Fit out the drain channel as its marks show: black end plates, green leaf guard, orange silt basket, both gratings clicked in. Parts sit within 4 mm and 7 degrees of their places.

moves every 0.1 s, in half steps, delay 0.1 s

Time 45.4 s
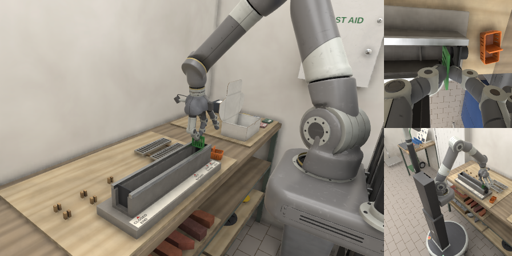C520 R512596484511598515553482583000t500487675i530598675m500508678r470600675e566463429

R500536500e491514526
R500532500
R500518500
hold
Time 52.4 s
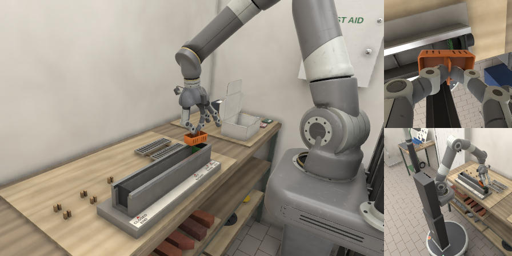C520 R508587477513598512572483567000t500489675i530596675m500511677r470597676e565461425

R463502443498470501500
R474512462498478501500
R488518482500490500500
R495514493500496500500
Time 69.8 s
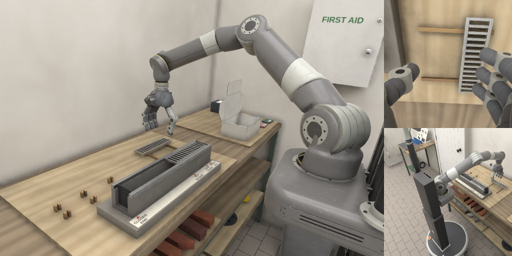C520 R471600511500600499417501555083t500445676i530553678m500552679r470552678e551499466

R462562555
R471552542
R479534526
R490516514
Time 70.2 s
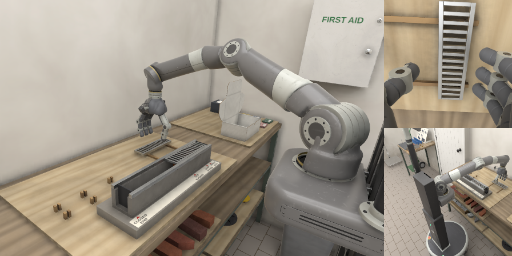C520 R463613523501600499417501555083t500445676i530553678m500552679r470552678e540517469

hold
hold
hold
R500510500t500505500i500495500m500495500r500495500
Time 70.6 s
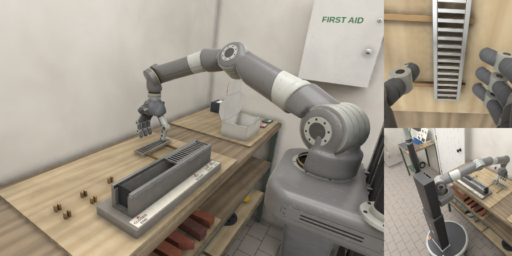C520 R462615525500600500417500555083t500445676i530553678m500552679r470552678e539520469

R499522503
R499532503500498500500
R499532503t500505500i500495500m500495500r500495500
R499530503t500505500i500495500m500495500r500495500
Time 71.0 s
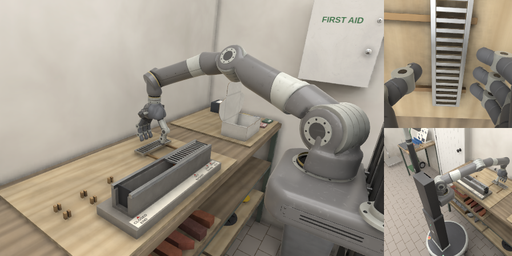C520 R462620526500600500416500555075t500449676i530548678m500548679r470547678e538522470

R498528501t500505500i500495500m500495500r500495500
R500522500t500505500i500495500m500495500r500495500
R500514500t500505500i500495500m500495500r500495500
R500506500t500505500i500495500m500494500r500495500
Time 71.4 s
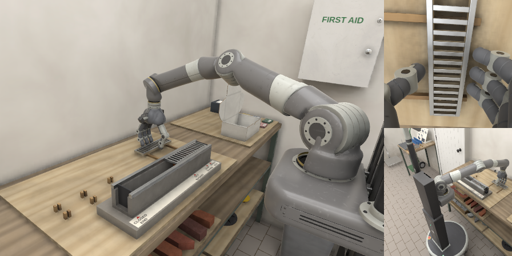C520 R461626526500600500416500555064t500455676i530542678m500542679r470542678e537526471

R500502500t500505500i500495500m500494500r500494500
Rt500505500i500494500m500494500r500494500
Rt500501500i500494500m500499500r500499500
Rt500504499i500498499m500497499r500498499
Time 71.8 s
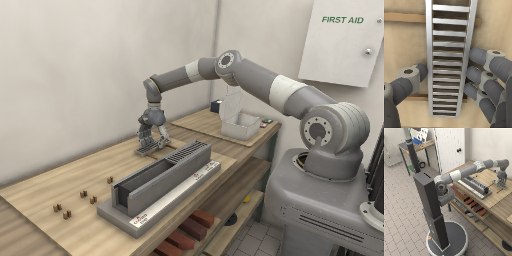C520 R461626526500600500416500555056t500458676i530537679m500537679r470537679e537526471

Rt500512497i500496498m500494498r500494498
R500496500t500520496i500492498m500490498r500490498
R500478500t500522495i500490498m500489498r500489498
R501458494
R505442468i500489498m500488498e521444495
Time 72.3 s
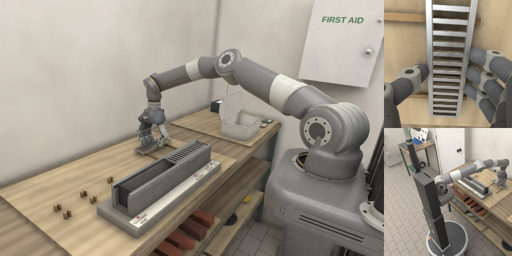C520 R461625526500600500416500555053t500460676i530537678m500537678r470536678e537525470

R507436439e532422490
R509440418e534414482
R510450408
R510456406
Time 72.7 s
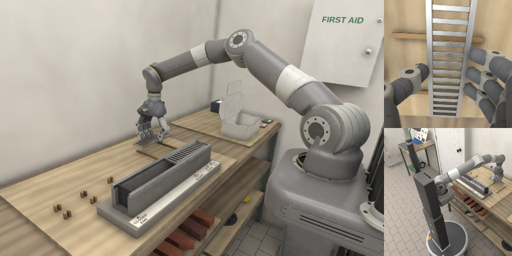C520 R463612514499600500416499555053t500460676i530537678m500536678r470536678e544509468

R510458406
R512456404
R510456406
R510462406e521448466
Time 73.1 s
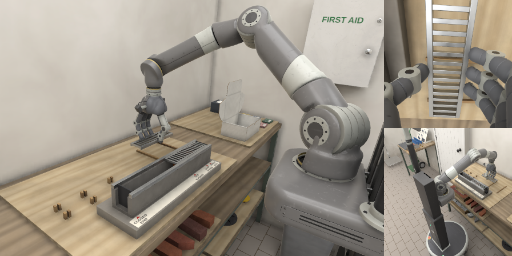C520 R466602491499600501416499555053t500460676i530537678m500536678r470536678e549493460

R511468403e518454466
R511476400e513458462
R512484397e508462463
R511492396e504466463
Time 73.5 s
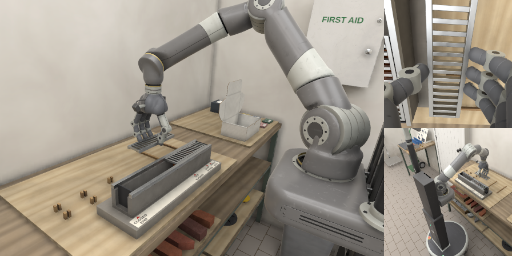C520 R468596472499600501416499555053t500460676i530537678m500536678r470536678e554481452

R510496398e502470464
R512498397e500474464
R512498397e500476464
R512498397
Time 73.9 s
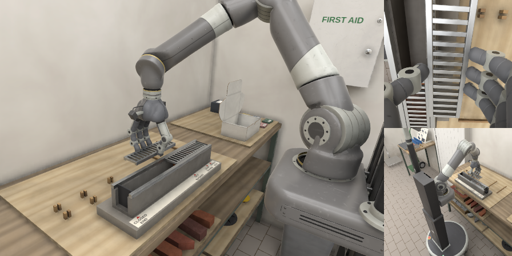C520 R471595446500600500416500555053t500460676i530537678m500536678r470536678e554474443

R511500403
R509506421
R507512447
R502520472
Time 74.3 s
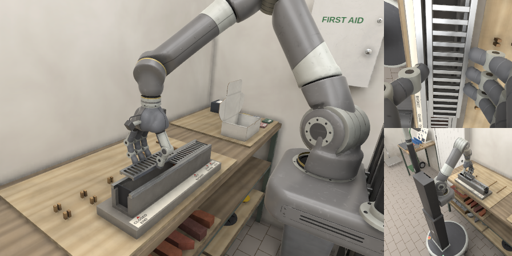C520 R473596427500600500416499555053t500460676i530537678m500536678r470536678e553470435

R502524489
R501516497
hold
hold
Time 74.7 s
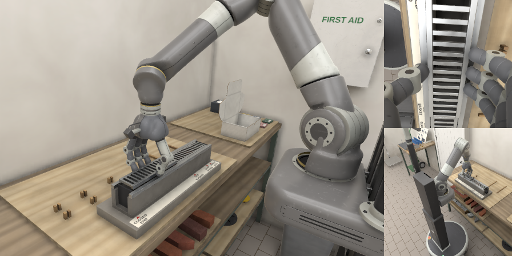C520 R473600424500600500416500555053t500460676i530537678m500536678r470536678e551471435

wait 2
Rt500510498i500495499m500494499r500494499
R500500500t500499500i500499500m500499500r500499500
Rt500498500i500502500m500501500r500502500
Rt500498500i500503500m500503500r500503500
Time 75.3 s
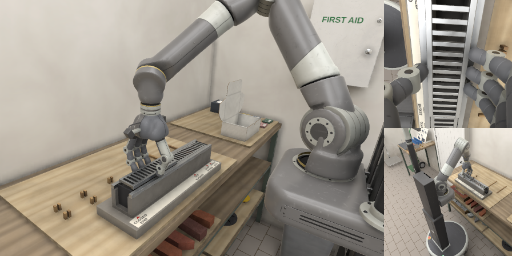C520 R473600424500600500416500555055t500458676i530537678m500537678r470537678e551471435

Rt500496500i500505500m500506500r500506500
Ri500505500m500507500r500506500
Rt500497500i500504500m500505500
hold
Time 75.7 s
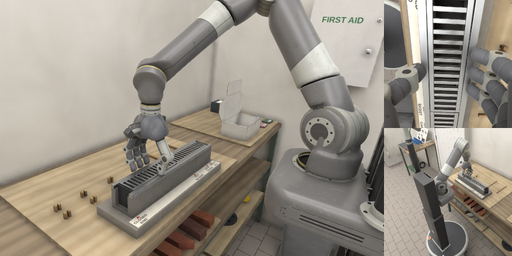C520 R473600424500600500416500555064t500455676i530542678m500542678r470542678e551471435

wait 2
R502496499t500509500i500492500m500491500r500491500
R502492499t500512500i500488500m500488500r500488500
Rt500512500i500488500m500487500r500488500
Rt500513500i500488500m500487500r500488500
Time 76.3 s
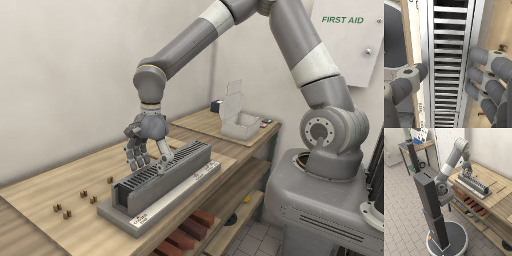C520 R473599424500600500416500555054t500460676i530537678m500537679r470537678e551471435

Rt500503499i500499499m500498499r500498499
Rt500509498i500496499m500495499r500495499
Rt500502500i500500501m500499500r500499500
Rt500508498i500495499m500495499r500495499
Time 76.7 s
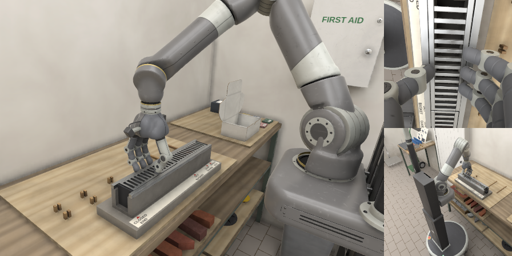C520 R473599424500600500416500555036t500469675i530529677m500528678r470529678e551470435

R502508499t500501501i500498501m500498501r500498501
R502514499t500503500i500498500m500498500r500499500
R500518500t500509498i500495499m500495499r500496499
R500522500t500501500i500499500m500499500r500500501
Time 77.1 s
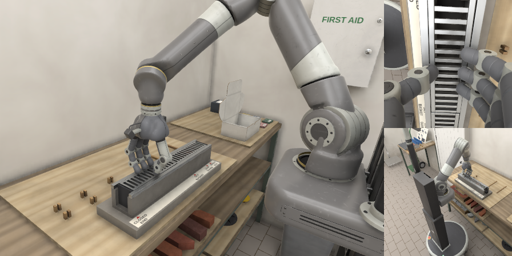C520 R473600424500600500416500555028t500474675i530526678m500525678r470525678e551471435

R500528500t500504499i500498500m500498500r500499500
R498532501
hold
R500532500
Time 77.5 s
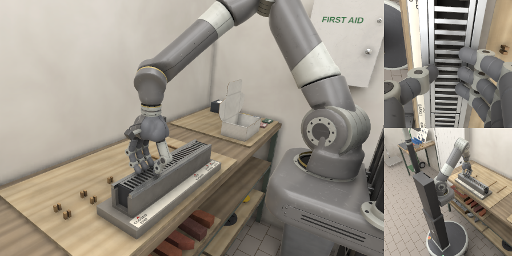C520 R473601424500600500416500555027t500474675i530523677m500524677r470523677e550471435

Ri500501500
hold
R500530500t500503500
R500512500t500494502i500509502m500507502r500509502e498506508
R500488500t500477502i500525502m500524502r500525502
R500448500t500465501i500532501m500527502r500530502
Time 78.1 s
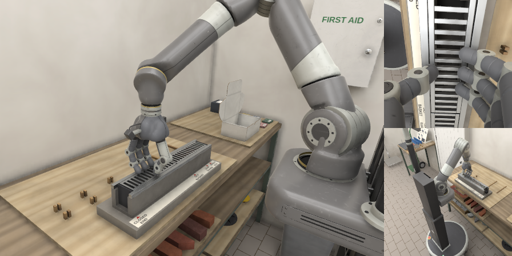C520 R473601424500600500416500555028t500473675i530524677m500524677r470524677e550471435

R500410500t500469500i500529500m500530500r500529500
R503398501i500517499r500518499
R501404502m500511499e540470470
R498424501
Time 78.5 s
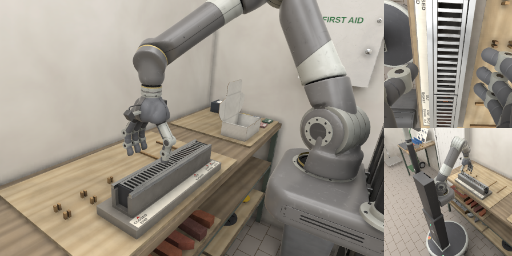C520 R473585424499600500416499555092t500441676i530558679m500557679r470557679e558465429

R500450500
R500476500
R500492500
R500500500
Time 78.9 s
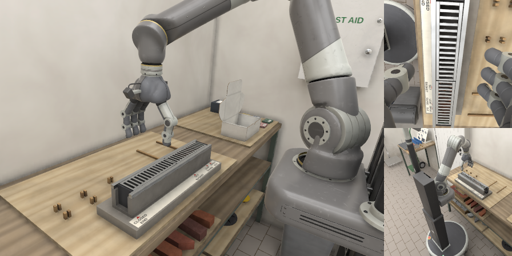C520 R473573424499600500416499555099t500438676i530560678m500561678r470560678e563462425

hold
hold
hold
hold
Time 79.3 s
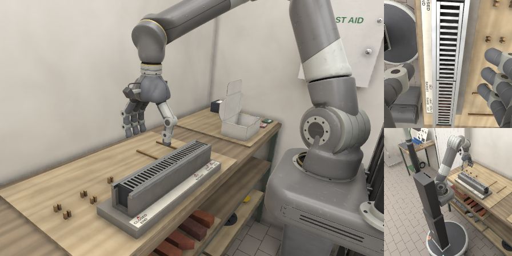C520 R473573424500600500416500555099t500438676i530560678m500561678r470560678e563462425

hold
hold
hold
hold
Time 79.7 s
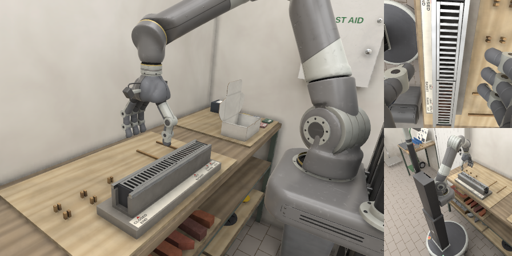C520 R473573424500600500416500555099t500438676i530560678m500561678r470560678e563462425

done
